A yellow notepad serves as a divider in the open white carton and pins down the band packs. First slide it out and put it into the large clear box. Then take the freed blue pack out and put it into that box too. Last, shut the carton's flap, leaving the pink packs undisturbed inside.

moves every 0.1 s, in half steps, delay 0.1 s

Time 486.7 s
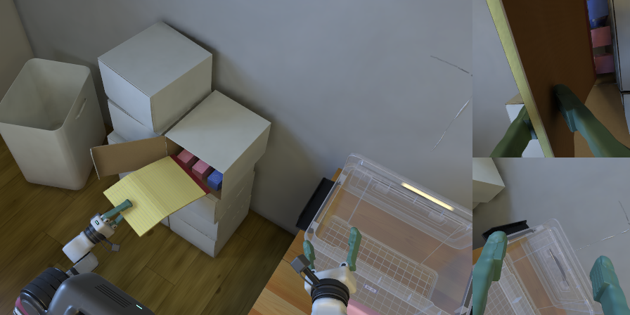C554 R566703352522527594576435501090e574736272 L437816432573472562521596517007e384812342

R486502485489504467500 L479440445503526486500
R487502487489506467500 L510430443502530485500
R487504487489506467500 L535424442504532484500
R487504487488506465500 L553424449504532484500
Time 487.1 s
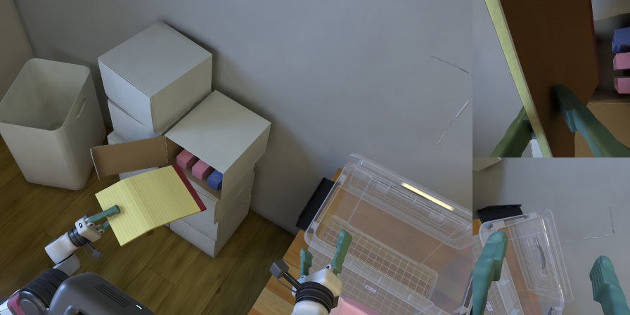C554 R563703349532527591558419503090e574733272 L433805421581467548530594513007e372805338

R486502485488506465500 L564424459502532485500
R486502485491506466500 L572424473502528485500
R486502485491506466500 L576426482501526486500
R487502487489504467500 L579426488501524486500
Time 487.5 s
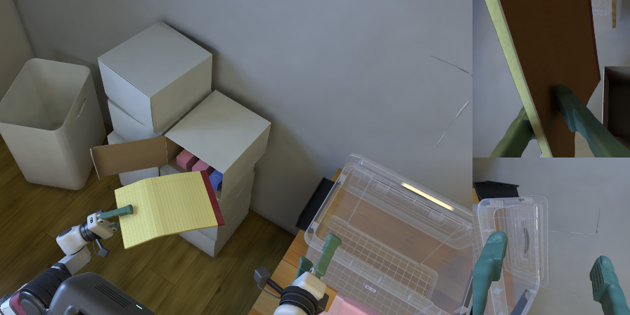C554 R560704346544523587531405508090e574731275 L449787411587457525543590504007e374806341

R487502487490504468500 L579426492501522486500
R491502489493504476500 L579426495502522487500
R493500492495502484500 L578426493502522487500
R497500495498502492500 L578426490500522488500
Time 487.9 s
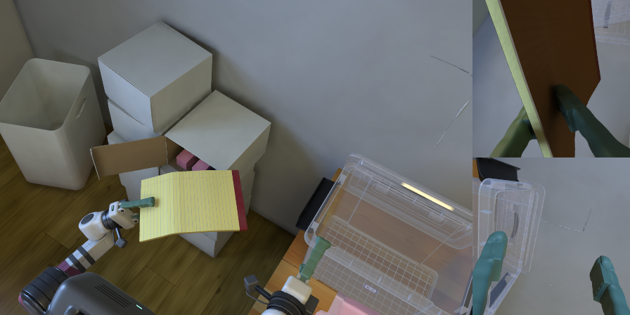C554 R557704343551518584511402514090e573729277 L467771409586450509550586496007e386811352

L578426490498520489500
L581428491498520489500
R500500500 L582430488499520491500
L583434487499520494500
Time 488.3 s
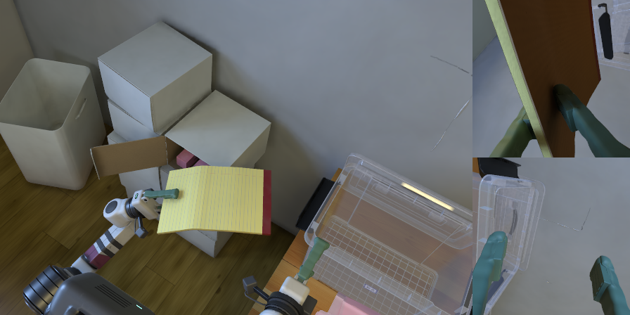C554 R557704343552517583509401515090e573729278 L484755406583445495554583487007e405813364

L585436486499518494500
L587440482500518496500
L589442481499518498500
L591446480498518501500
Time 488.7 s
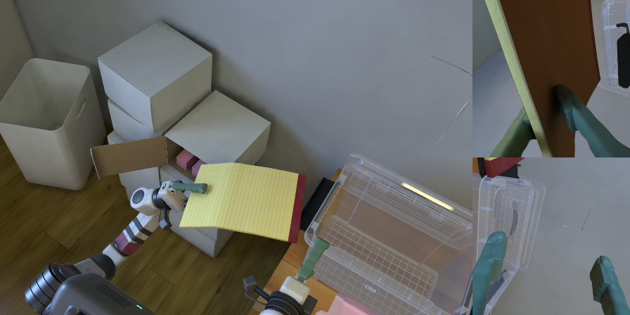C554 R557704343552517583509402515090e573729278 L503742403581443483553582479007e426809373

L592448475498516501500
L593450472499516503500
L594454469500516504500
L593454468499514505500
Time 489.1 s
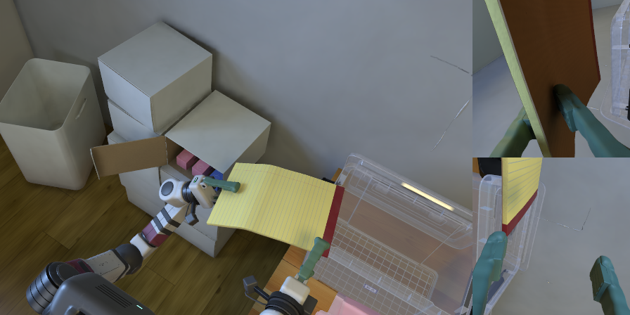C554 R557704343552517583509402515090e573729278 L524732397579446472547584472007e446800378

L592454466498514508500
L589454463498516508500
L588454461500514507500
L586456460499512505500
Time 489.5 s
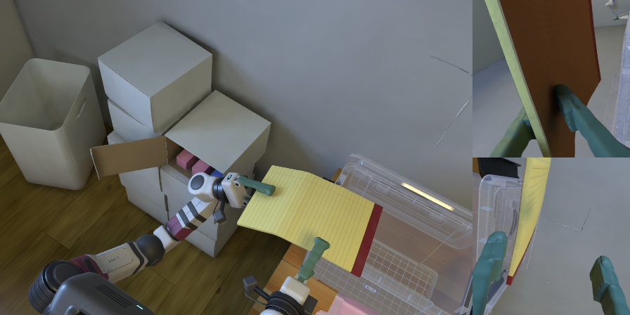C554 R557704343552517583509402515090e573729278 L544722389579452462537587467007e462786379

L577458461497512507500
L558466468497510507500
L538476477498506504500
L520486490
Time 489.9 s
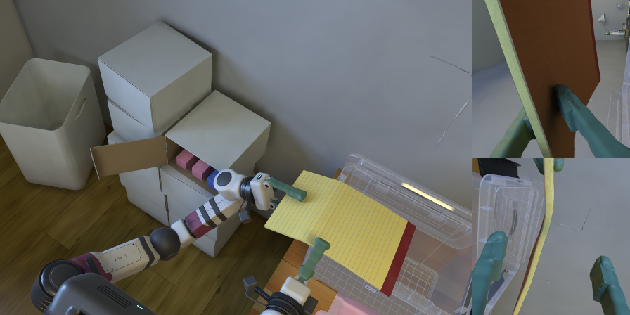C554 R558704343552517583509401515090e573729278 L559715382578456456529589464007e473772378

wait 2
L499496498
hold
L499496498498500497500
R497498499
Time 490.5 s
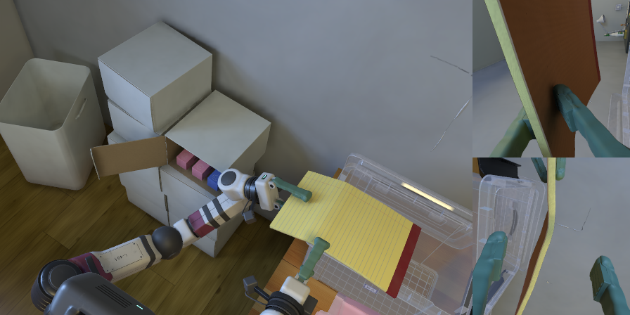C554 R557704343552517584509402515090e573729278 L560714381578457456528589464007e475769377

R496498498 L499498498
hold
hold
hold
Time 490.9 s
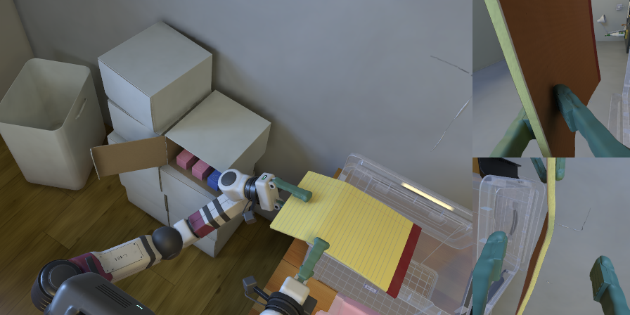C554 R557704343552517583509402515090e573729278 L560714381578456456529589464007e475769377

R510506520501500502460 L497496499498500497500
R524512539503500501460
R532516553504500502460
R534516557505500504500
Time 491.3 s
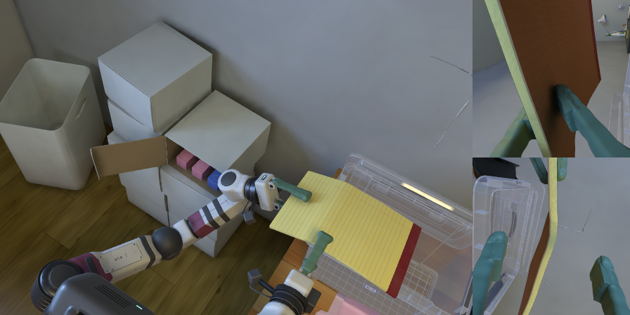C554 R560706347552517584510401514090e574732281 L560714381578456456529588463007e475769377

R530514550504500502460 L499498498
R522510536503502501460
R510504517503500501460
R500500504502500499460
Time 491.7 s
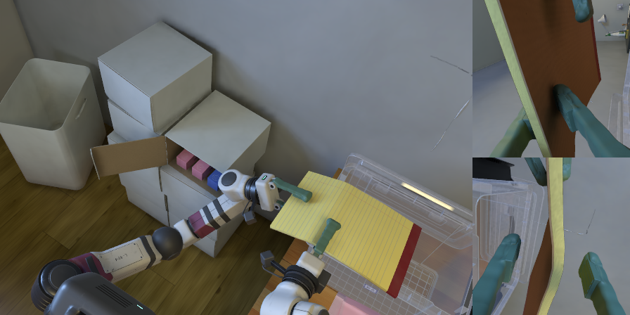C554 R567709359552516584512401511061e573741288 L560714381578456456529588463007e475769377

R499498498500500500460
R497498499500500500460
R497498499500500500462
hold
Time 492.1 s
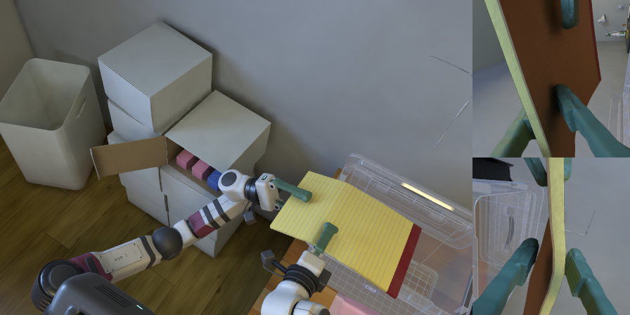C554 R567709359552516584512401511029e573742289 L560714381578456456529588463007e475769377

hold
hold
hold
L497498499500500500540
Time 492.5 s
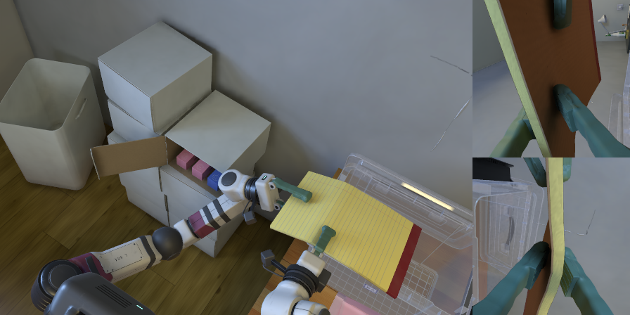C554 R567709359552516584513401511007e573742289 L560714381578456456529588463007e475769377

L497498499500500500540
L497498499499500498540
L499498498499500498540
L499498498499500498540
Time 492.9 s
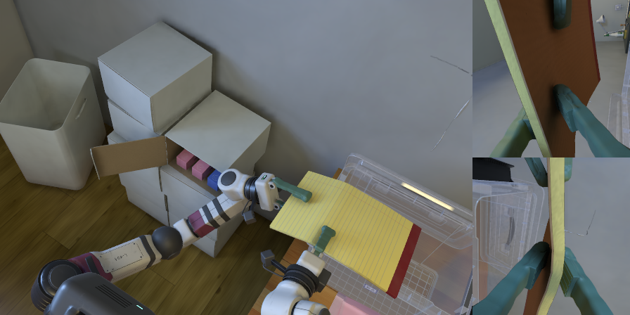C554 R567709359552517584513401512007e573742289 L560714381578457456528589464010e475769377

R497496499 L499500498499500498540
L498500501499500498535
hold
hold
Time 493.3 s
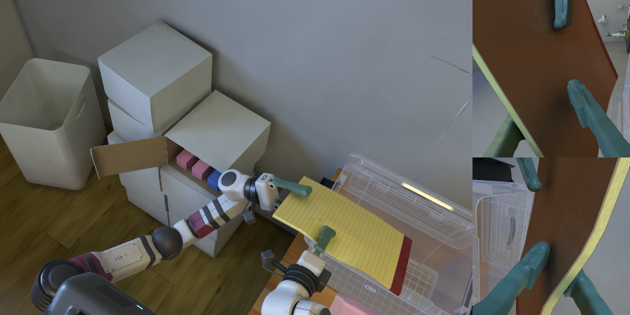C554 R567709359552517584513402512007e573742289 L560714381578456456529588463041e475769377

hold
hold
hold
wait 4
R510492497499502498500 L489504504
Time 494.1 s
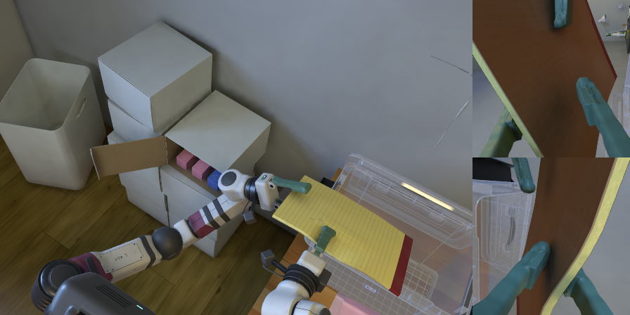C554 R567709359552517584513402512007e573742289 L560714381578456456529588463055e475769377

R529484494496504500500 L470514516
R551476492491506505500 L451530527497498499500
R572468492486508508500 L438548540490496499500
R584468489483510510500 L436562545482492497500
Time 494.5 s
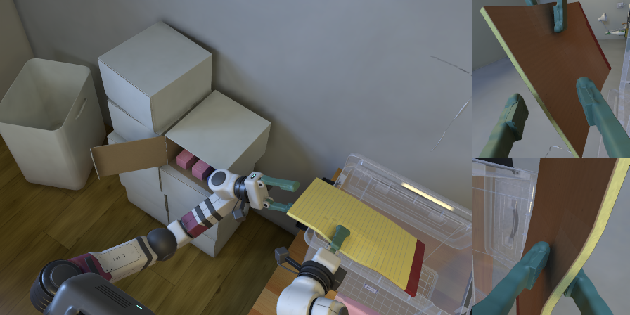C554 R576706358554524581517403517007e574739287 L553719386579455458530588462055e471775379

R590480490480510510500 L442574547475488497500
R582500497477508512500 L447582544471484499500
R563526509474504515500 L450586542469484500500
R541548517473500516500 L452590541468484498500
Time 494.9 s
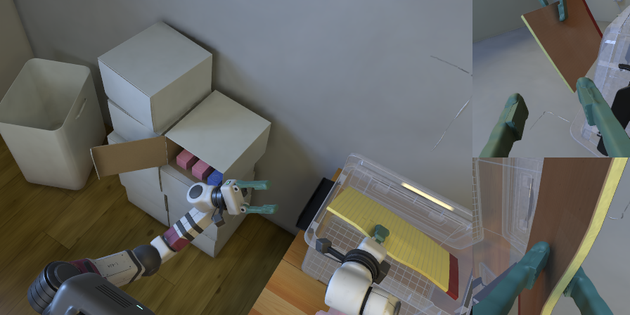C554 R595704357554544572529410533007e573733289 L540736396582448476535579449055e460793374

R528560523472496515500 L455592538469484500500
R522566524472494515500 L455594534471484501500
R519566524473496516500 L456594531471482501500
R515566526473496516500 L456594528471482501500
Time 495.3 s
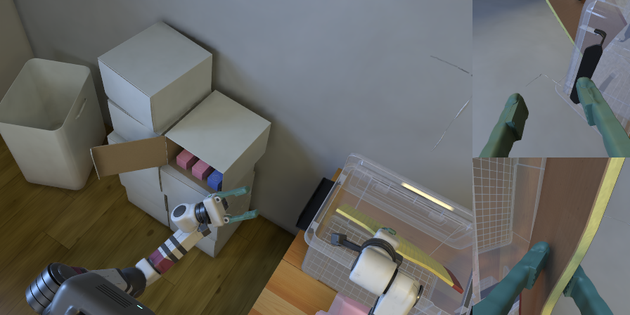C554 R602718362544566561539424552007e571733296 L530758404584446499542565437055e449807363

R514570524473494516500 L455594527472484500500
R511572522473494516500 L453594526471484501500
R510574520473494516500 L453594526470484504500
R506576517474494515500 L453592526472482503500
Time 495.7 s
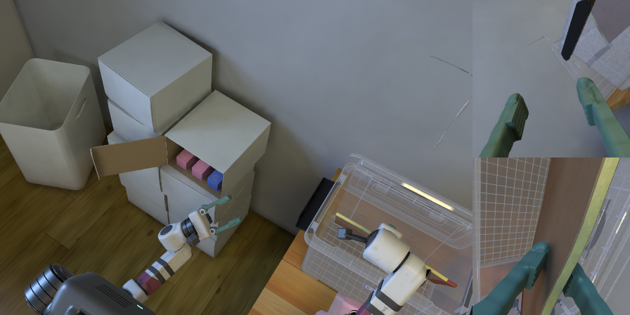C554 R605735367531583546546444569007e567732304 L520779410583449523550551430055e441814350

R503574517476496514500 L453590531469482502500
R503566512481498511500 L455586534468482505500
R501548509487498505500 L459580541469480507500
R501534506492500502500 L466570544469480507500
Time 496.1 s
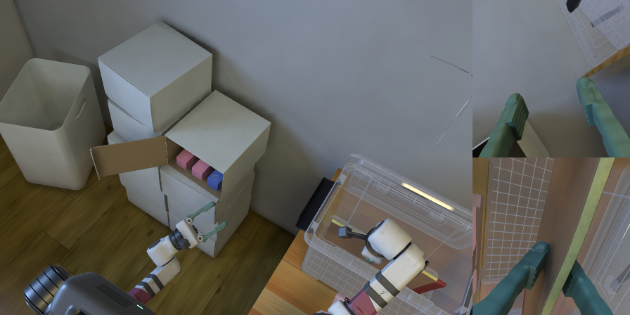C554 R607752371520593532549462579007e563729311 L509799418580460545558536427055e435818342

R502528503495500503500 L472560547472482508500
R502520503 L479550543475484508500
L487532533481488507500
L493516520489492504500
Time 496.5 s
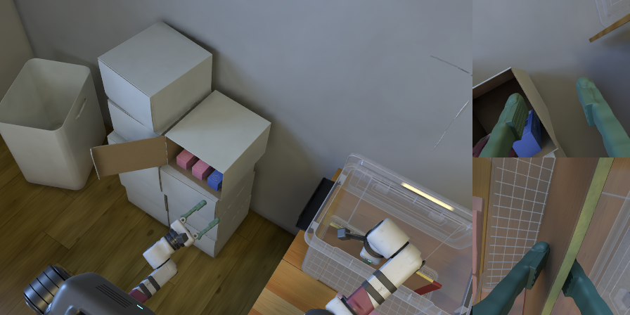C554 R607758372517594529550466580007e562729313 L504812427575475561566524429055e433818341

R499496498
R499496498499500498500 L498500501
hold
hold
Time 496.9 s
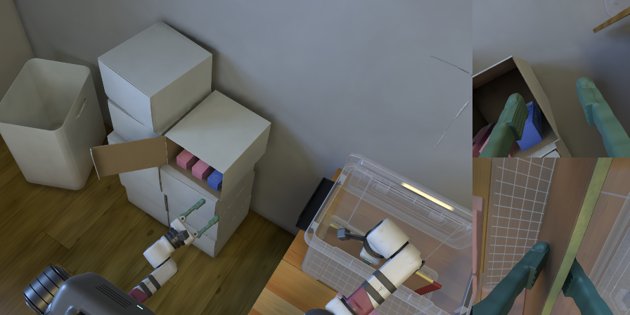C554 R607758372518594529550466580007e562729313 L504813429574478564567523430055e434818342

hold
hold
R500496500 L499496498
hold
R498494501
